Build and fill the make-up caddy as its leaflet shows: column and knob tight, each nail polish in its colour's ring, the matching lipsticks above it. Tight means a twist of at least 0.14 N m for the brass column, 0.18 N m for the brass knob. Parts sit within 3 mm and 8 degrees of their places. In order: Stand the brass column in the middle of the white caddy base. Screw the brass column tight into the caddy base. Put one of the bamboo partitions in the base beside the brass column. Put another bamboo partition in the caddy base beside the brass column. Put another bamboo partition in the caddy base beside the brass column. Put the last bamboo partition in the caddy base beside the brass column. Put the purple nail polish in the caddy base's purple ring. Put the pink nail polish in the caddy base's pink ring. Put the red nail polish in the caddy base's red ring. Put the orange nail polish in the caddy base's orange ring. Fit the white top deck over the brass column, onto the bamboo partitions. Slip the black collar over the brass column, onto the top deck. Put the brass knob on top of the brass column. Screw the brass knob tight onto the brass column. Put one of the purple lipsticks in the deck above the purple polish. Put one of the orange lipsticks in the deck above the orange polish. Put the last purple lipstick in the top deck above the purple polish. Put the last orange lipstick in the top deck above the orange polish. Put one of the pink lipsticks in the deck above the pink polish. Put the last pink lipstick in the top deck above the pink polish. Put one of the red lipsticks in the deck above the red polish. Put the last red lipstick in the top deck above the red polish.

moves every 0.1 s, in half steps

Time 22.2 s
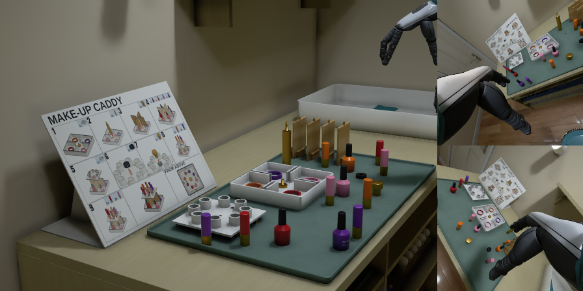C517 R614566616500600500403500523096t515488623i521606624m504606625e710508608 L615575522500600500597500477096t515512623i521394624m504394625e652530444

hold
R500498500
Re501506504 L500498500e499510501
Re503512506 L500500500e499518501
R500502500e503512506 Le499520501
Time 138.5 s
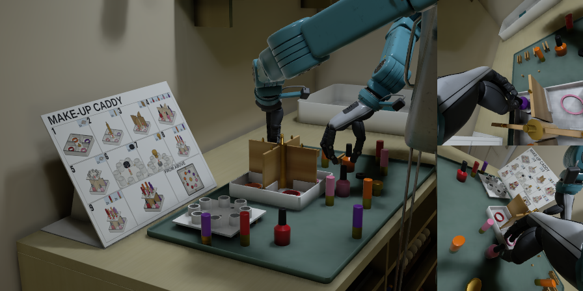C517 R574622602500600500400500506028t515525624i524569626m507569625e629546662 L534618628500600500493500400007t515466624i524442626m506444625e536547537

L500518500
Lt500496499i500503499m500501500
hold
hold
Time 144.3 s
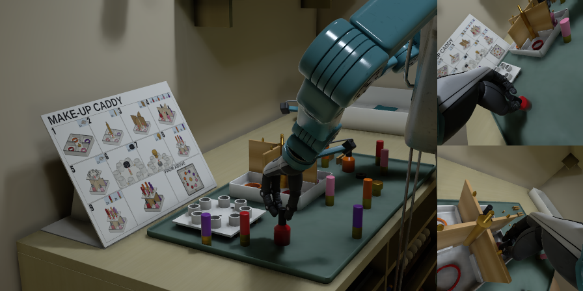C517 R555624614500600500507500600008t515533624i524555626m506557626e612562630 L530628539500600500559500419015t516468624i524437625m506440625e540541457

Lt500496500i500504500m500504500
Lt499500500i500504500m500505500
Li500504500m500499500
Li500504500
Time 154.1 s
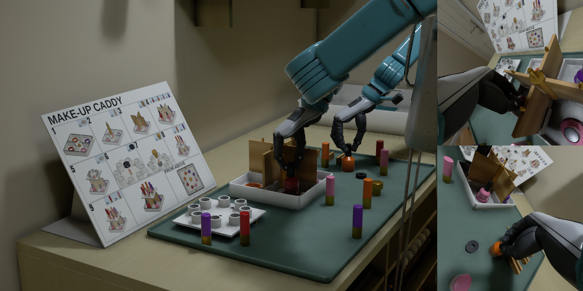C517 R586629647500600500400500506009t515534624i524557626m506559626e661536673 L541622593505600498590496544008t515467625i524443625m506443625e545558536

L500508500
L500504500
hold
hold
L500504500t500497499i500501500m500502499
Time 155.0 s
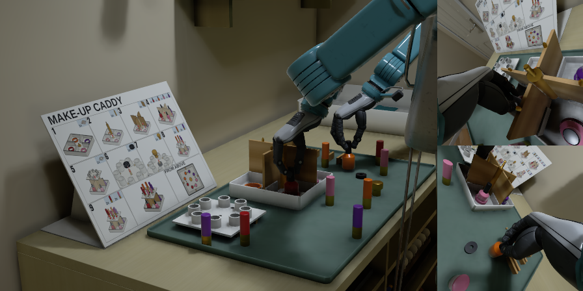C517 R586625647500600500400500507009t515534624i524557626m506559626e662534674 L541625593505600498590497544011t515468625i524442625m506442625e546559536

R452414471500492500500e463456513 L500500500t500503500i500496500m500496500
R429410459500488500500t502506499i499496499e440454512 L500488500t500507500i500491500m500491500
R420416455500488500500m500496498e425460504 L499474496500504500500t500511499i500487500m500487500
R416422450500488500500t502507498 L491462473500522500500t500511499i500487500m500486500
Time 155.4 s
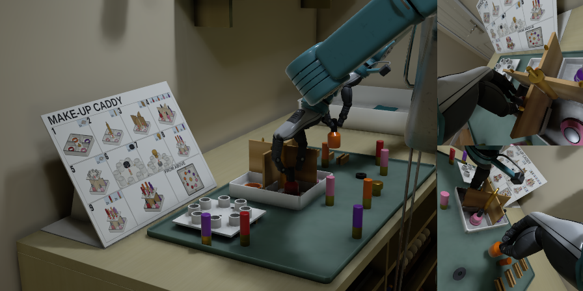C517 R575609641500600500400500501008t516534625i524557626m506559626e651525676 L541623592505600498590497544022t515473625i524436625m506436625e545558535

R413426447500488500500i499495498 L481460444503542500500e435476424
R407434444500486500500t500508498 L472482417504560502500e424468385
R403442443500486500500t500506498i499496498 L466506401504574502500e429460361
R399454441500484500500t500505499i499497499m500498499 L456520402503582500500e442450352
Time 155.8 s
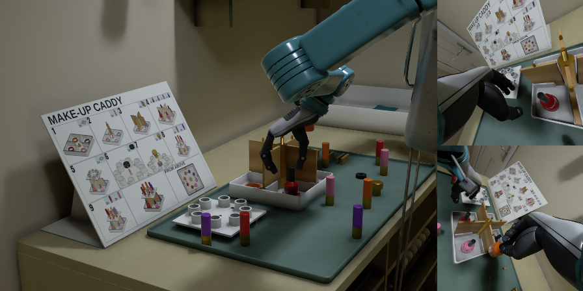C517 R553593627500600500401500490008t516534625i524556626m507558625e631517672 L535618576502600499600498502043t515482624i524425625m506424626e530552512

R396468441500484500500 L444524413503582500500e459440353
R395484439499484501500t500506498 L426524426501582501500e475432367
R396502438499486501500t500507498m499497499 L412524440501582501500e487432389
R407532447500488500500t500508498i499496499 L406528451501580501500e495440421
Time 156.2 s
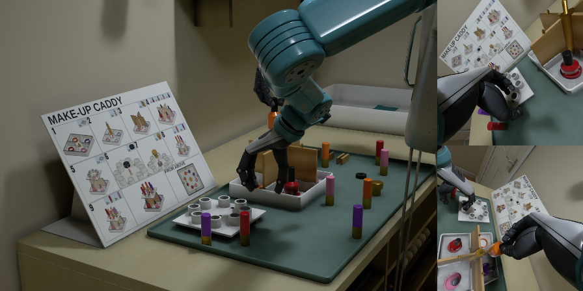C517 R531589614501600499402501478008t516534624i524556626m507559625e610514659 L521623560501600499583499444043t515482624i524425625m506424626e524538484

R425560458501488501500 L408530460503572500500e496454455
R454576474500492503500 L433526475503548500500e496476484
R479584489 L465522489501522501500e499496501
R494582500 L489514497501508501500
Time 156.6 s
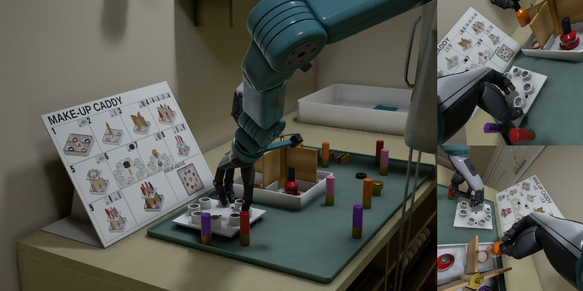C517 R519604607501600499404501472008t516535625i524556626m506559625e600524646 L507629553500600500556500417043t515482624i524425625m506424626e524533479

R500574503
R501558501
R501538501
R500520500t500506498
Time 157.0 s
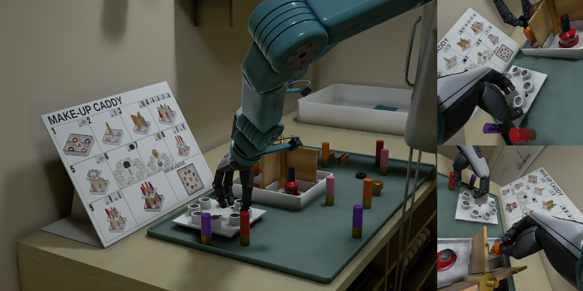C517 R519616607500600499404500472008t516535625i524556626m506559625e599533642 L506630553500600500555500417043t515482624i524425625m506424626e524533479

Rt500505499
hold
hold
Rt500506498i499497499m500498499
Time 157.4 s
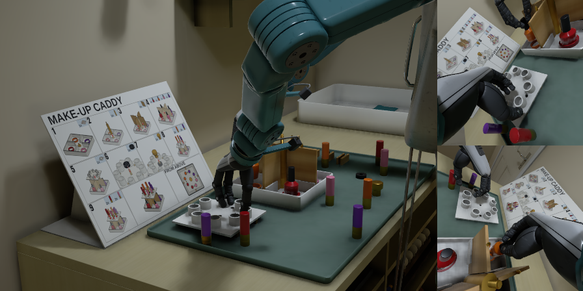C517 R519617607500600500404500472008t516534625i524556626m506558625e599534642 L506630553500600500555500417043t515482624i524425625m506424626e524533479

hold
hold
hold
hold
hold
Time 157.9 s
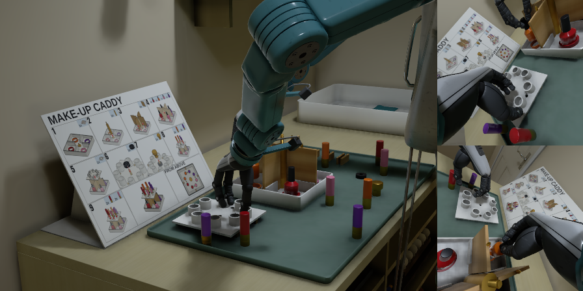C517 R519617607500600499404500472008t515534625i524556626m506559625e599534642 L506630553500600500555500417043t515482624i524425625m506424626e524533479

R501518501 L500516500t500495500i500505500m500505500
R503534503499500499500 L500532500
R503530500 L500532500i500505500m500505500
R500514500 L499522501t500496500i500505500m500505500
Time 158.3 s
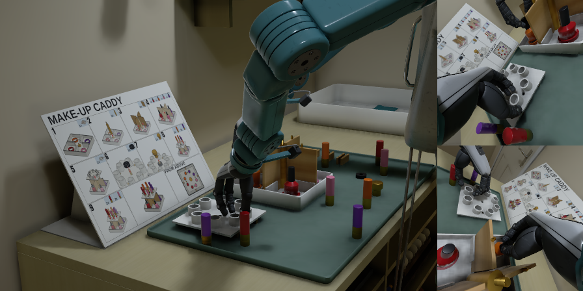C517 R520622607501600499404501472008t515534625i524556626m506559625e599537640 L506635553500600500555500417034t515478624i524429625m506429625e525537480

R499508499 L500512500i500505500m500505500
R500508500 Lt500497500i500505500m500505500
Lt500497500i500505500m500505500
Lt500496500i500505500m500505500
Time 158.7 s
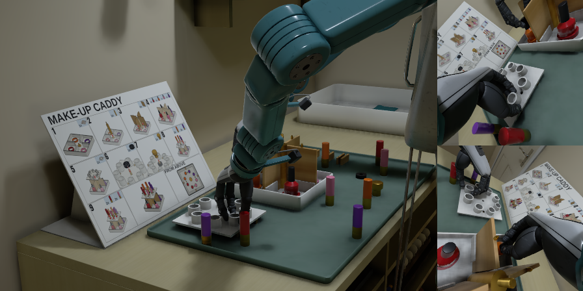C517 R520623607501600499404500472008t515534625i524556626m506559625e599538639 L506636553500600500555500417025t515475624i524435625m506434626e525538481

R500500500 Li500505500m500506500
L500500500t500499500i499500500m500503500
Lt500494499i499503499m500503498
Lt501487497i499506498m500505497
Lt501484496i499507498m500506497
Li499507498
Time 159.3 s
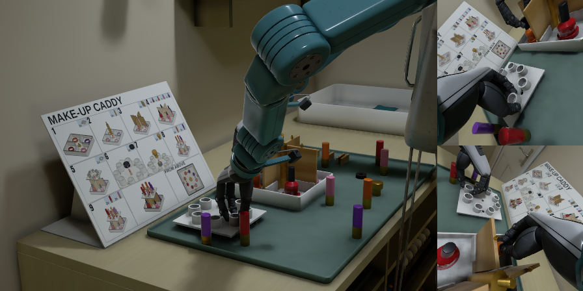C517 R520624607501600499404500472008t515534625i524556626m506559625e599538639 L506636553500600500556500417019t515472624i524438625m506438625e525538481

R500500500t500504499i499498499 Lt501484495i498509497m500508497
R500504500t500501500i500499500m500499500 Lt501484495
R500508500t500499500i500501500m500501500 L500498500t501483495m500509497
R500508500t500499500i500501500m500502500 L500490500
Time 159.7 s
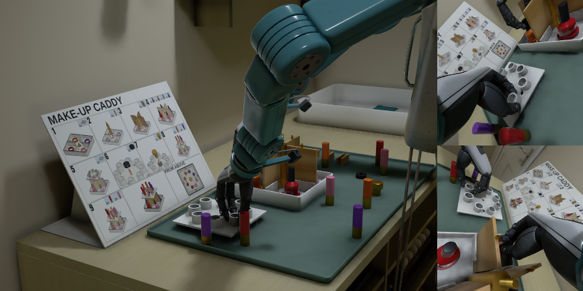C517 R520625607501600499404500472010t515533625i524557626m506560626e599539638 L506636553500600500556500417019t515472624i524438625m506438625e525538481

R500504500t500498500i500502500m500502500 L500478500
Rt500498500i500503500m500503500 L500458500i499510497
R500498500t500495500i500507500m500505500 L501440501t501482495
R500486500t500490500i500512500m500510500 L503422506e486442485
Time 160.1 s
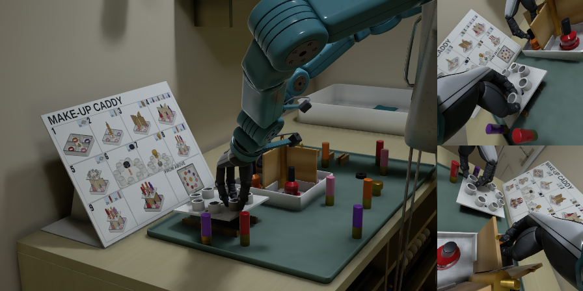C517 R520625607501600499404500472018t515530625i524562626m506564626e599539638 L507626553500600500556500417018t514471624i525438625m507437626e524532478

R501468501t500487500i500515500m500513500e497472517 L508414509
R501434501t500491500m500509500 L516414520t503483495m499510495
R506404503i500506499 L527420532
R529392511501506499500 L538430541
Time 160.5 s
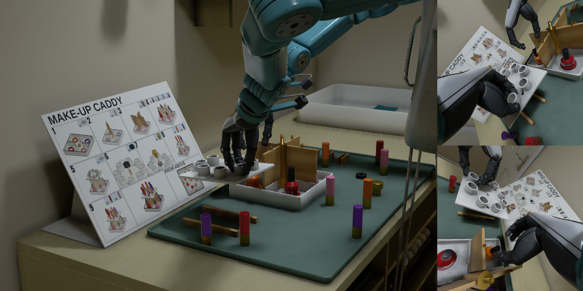C517 R521609608500600499404500473040t515519625i524575626m506574626e600530645 L511608559500600500556500417018t515471624i525438625m506438626e522521477

R556400519501516499500 L545442551
R587432529499524499500 L552454559
R609468538499530499500e581484575 L556462563
R620500541500532500500e588506566 L558470566e486496567
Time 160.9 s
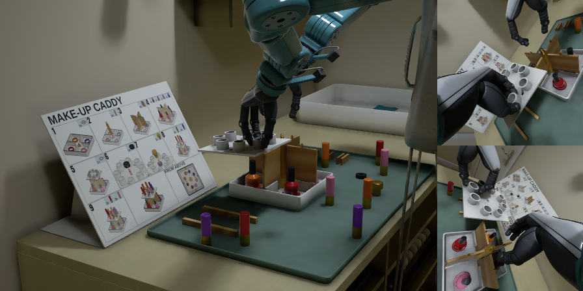C517 R540596615500600500400500491041t515519625i524575625m506575626e613521661 L522599571500600500556500417018t515471624i525438625m506438626e519519485

R620522541501534499500 L558474566
R616544540500532497500 L560480567
R612560538500530497500 L560488567500502500500
R605574536500528500500 L560496567e504512586
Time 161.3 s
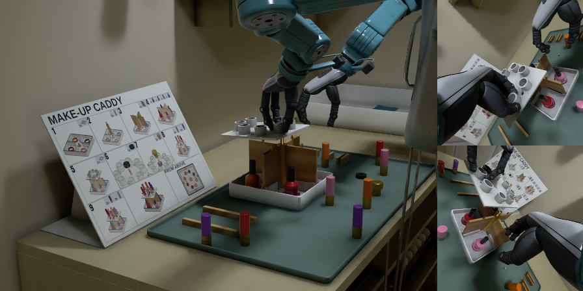C517 R564606623500600500401500515041t515519625i524575625m506575626e633529670 L535595586500600499555500416018t515471624i525438625m506438626e518520502

R596582533500526500500 L558502566e509514587
R592588532501526499500e568546500 L552506559e513518575
R589588529501524499500e563544494 L542510548e515520560
R581588526500522500500e557542491 L527514529e511518539
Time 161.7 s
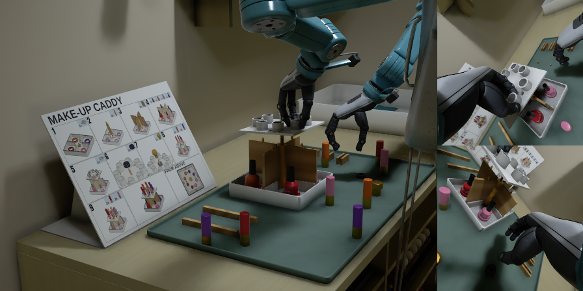C517 R584625630500600500406500533041t515519625i524575625m506575626e648540671 L545597598500600499555499416018t515471624i525438625m506438626e520524518

R570582522500520500500 L512514513
R543560514500512500500 L503508503
R520538506
R506518503500502500500
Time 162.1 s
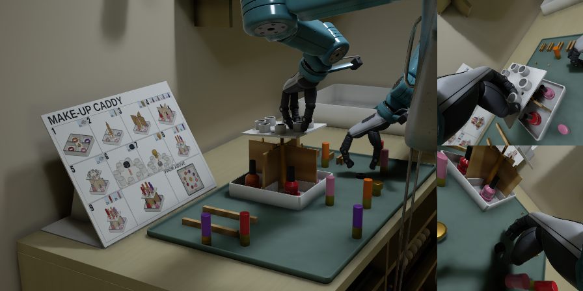C517 R592636633500600500408500540041t515519625i524575625m506575626e655546669 L546599599500600500555500416018t515471624i525438625m506438626e521526521

L500500500
R500500500 L500500500
hold
hold
L500504500506498503500
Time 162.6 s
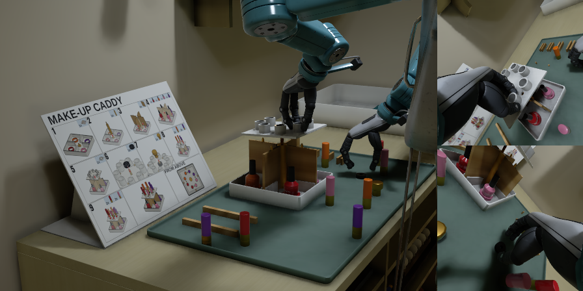C517 R592637633500600500409500541041t515519625i524575625m506575626e655547668 L546599599500600500555500416018t515471624i525438625m506438626e521526520

L500510500510494507500t504483495i497510497
L500512497510492507500
L500512500510494507500
L500512500
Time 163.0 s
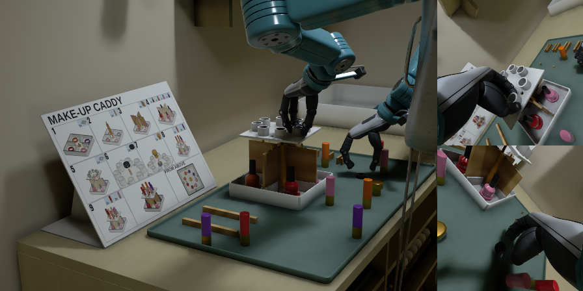C517 R592637633500600500409500541041t515519625i524575625m506575626e655547668 L545602599494600507558509419018t517471624i524438626m506438625e522530520

L501514499
L500514500
L500514500
Lt500482495m500508497
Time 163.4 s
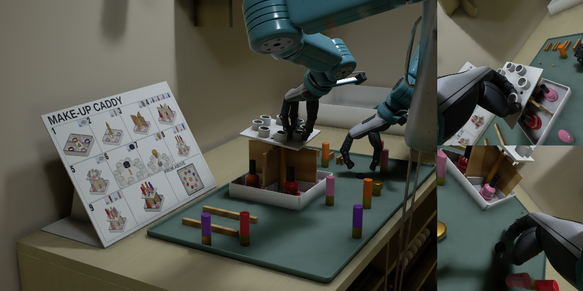C517 R592636633500600500409500541041t515519625i524575625m506575626e655546668 L546604599494600507558509419019t517472624i524439625m506439625e522533520

L500504500500498500500
hold
L500502500
hold
hold
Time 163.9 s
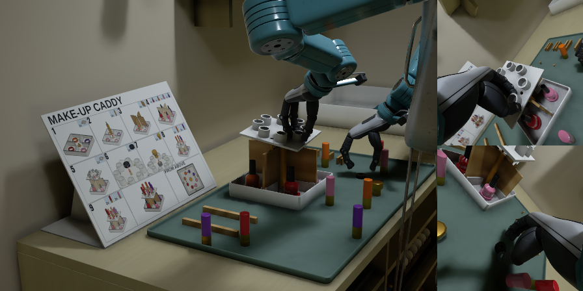C517 R592636633500600500409500541041t515519625i524575625m506575626e655546668 L546605599494600507559510420019t516473624i523439625m506439625e523533520

L500494500
L500488500
L500484500e496482504
L500484500e496482504
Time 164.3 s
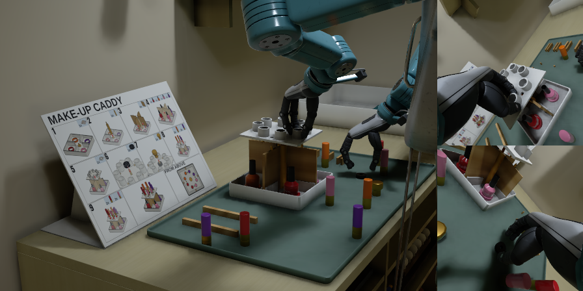C517 R592637633500600500409500541041t515519625i524575625m506575626e655547668 L546602599494600507559509420018t515472624i524439626m506438625e522531520

L500488503e499492501
hold
L500498500
hold
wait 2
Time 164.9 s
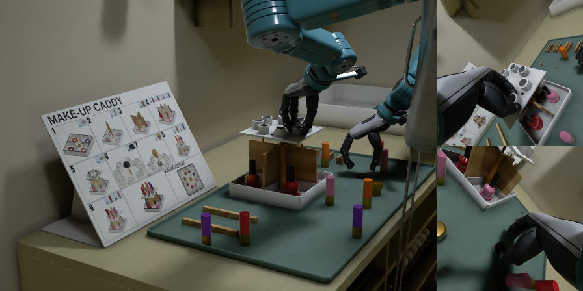C517 R592637633500600500409500541041t515519625i524575625m506575626e655546668 L546601599494600507559509420018t515472624i524439626m506438625e522530520

L500500500500502497500
L500502500497504494500
L499506501499504496500
L499512501
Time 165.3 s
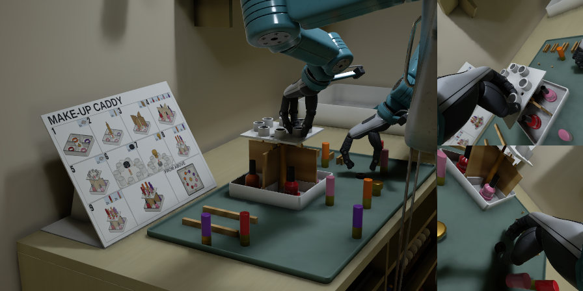C517 R592636633500600500409500541041t515519625i524575625m506575626e655546668 L546602599497600506557506418018t515472624i524439626m506438625e522530519

L500514500
L501512499
L500508500
hold
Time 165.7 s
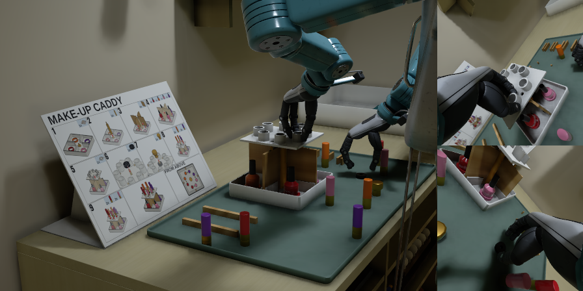C517 R592637633500600500409500541041t515519625i524575625m506575626e655546668 L546605599497600506558506418018t515472624i524439626m506438626e522532519

hold
hold
R500514500t500508500i500496501m501494500 L500500500
R500528500 L499504499500500497500
R500530500i500495500m500494500 L499508499
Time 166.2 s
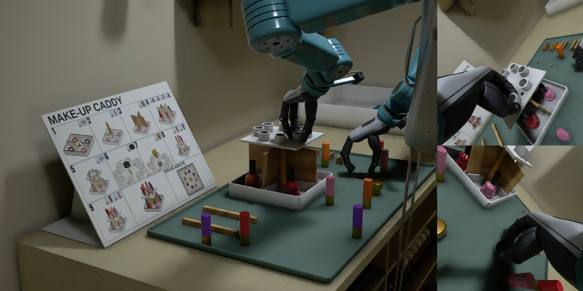C517 R592640634500600500409500541032t515524625i524573626m507570626e655548667 L546605599498600506558506418018t515472624i524439626m506438626e522532519

R500520500t500506500i500493500m500494500 L500510500
R500510500t500506500i500493500m500494500 L500512500
R500504500i500494500m500494500 L500510500
Rt500501499i500493499m500499499 L500506500
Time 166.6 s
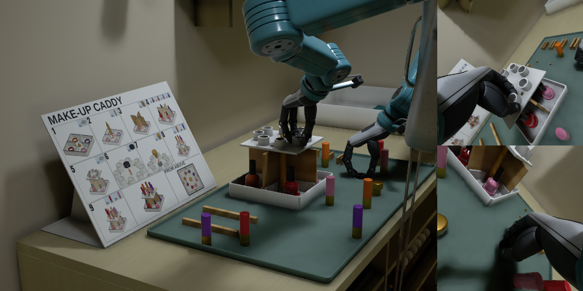C517 R592642633500600500409500540022t515528625i524566626m507565626e654549666 L545608599498600506558506418018t515472624i524439626m506438626e523534519

Rt501504499i499497499m500498499
Rt501508498i499497499m500497498
Rt501511498i499497499m500496499
hold
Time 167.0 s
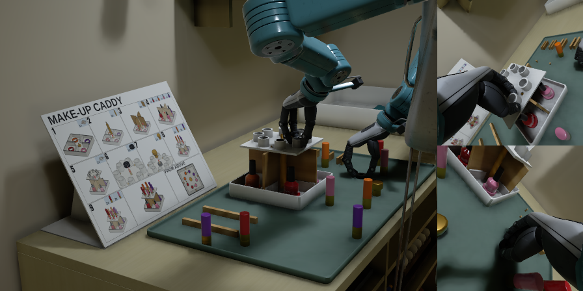C517 R592642633500600500409500540021t515528625i524564626m507564625e654549666 L545608599498600506558506418018t515472624i524438626m506438626e523534519

hold
hold
L500502500t501486496i499507497m500506497
R501502501 L500504500t500495499i500502499m500502499
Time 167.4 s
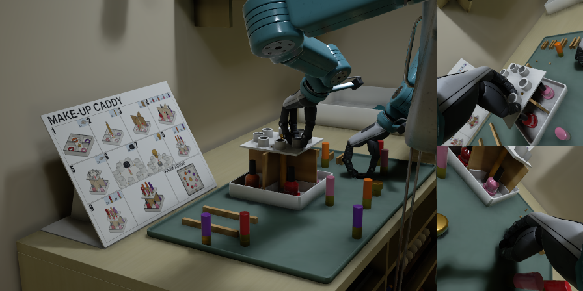C517 R592642633500600500409500540021t514528625i524564626m507564625e654549666 L545609599498600506558506418019t515472624i524438626m506438626e523534519

R500490503 Lt500501500i500499500m500499500
R497472500501498499500e497482511 Lt500502500m500499500
R483440494500494500500e492466518 L500500500t500502500i499498500m500499500
R468414486500488500500e488456522 Lt500502500i500498500m500498500
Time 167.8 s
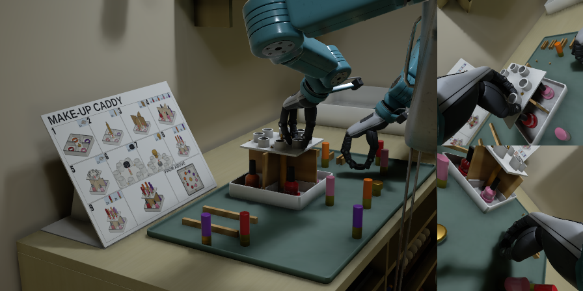C517 R590633632500600500407500538020t515529625i524565626m507564626e654546669 L545609599498600506558506418023t515474624i523436626m506436626e523534519

R448404480500482500500e472452520 Lt500505500i500493500m500493500
R434406473500476500500e455452517 L500498500t500510500i500489500m500489500
R426410470500474500500e444450511 L500484500t500507500e496484504
R422414469500472500500 L497464494500502500500t500503500
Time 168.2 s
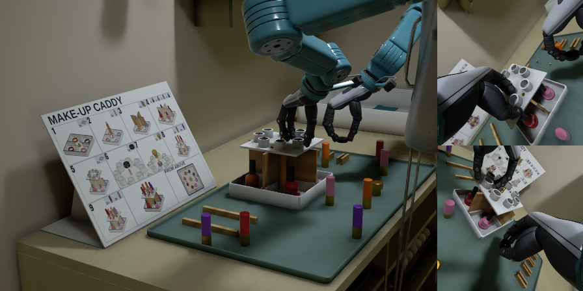C517 R576613627500600500402500521020t515529625i524565626m507564626e645535672 L545606599498600506557506418041t515482624i523426626m506425626e522533519

R416422466500468500500 L486436467497508500500
R409434461499466499500 L470418432497514500500m500500499
R400450457499464499500e412452478 L457418404497520500500e473418380
R394468456500462500500e406456467 L451432385494524500500e488418355
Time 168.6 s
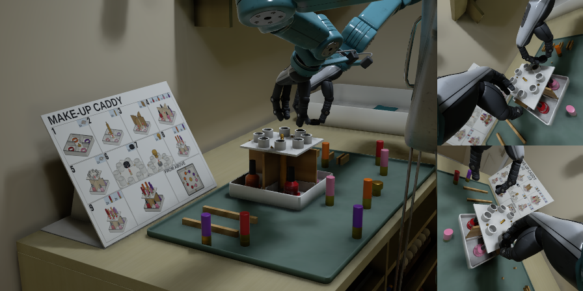C517 R555600618501600500400501494020t515529625i524565626m507564626e629525670 L539590583498600504547505412042t515482624i523425626m506425625e517520503

R395490458500462500500e408468457 L447448375494528500500e513428338
R407506461499466501500e416478450 L447464372496528498500
R437514474499476501500e445494461 L447478375496526498500e554472341
R468516489499488501500e474506478 L449486381496526498500e566490360
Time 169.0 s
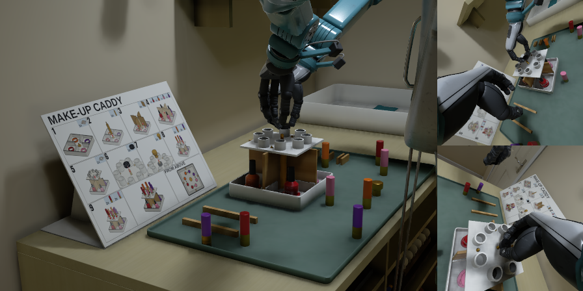C517 R539601611501600500404501474020t515529625i524565626m507564626e612519660 L529583559499600502531502405042t515482624i523425626m506425625e525508468

R489514497 L460492404496522498500e563504395
L471496431497516500500e551516431
R500502503501500501500 L483500461
L492502486499502499500
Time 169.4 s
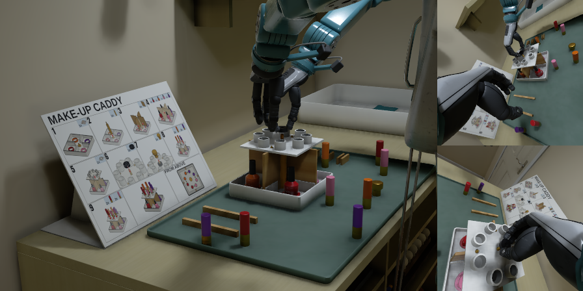C517 R538602610500600500404500472020t515529625i524565626m507564626e610521659 L523582543499600501520501402042t515482624i523425626m506425625e536510452

hold
hold
hold
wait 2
R500504500496500501500
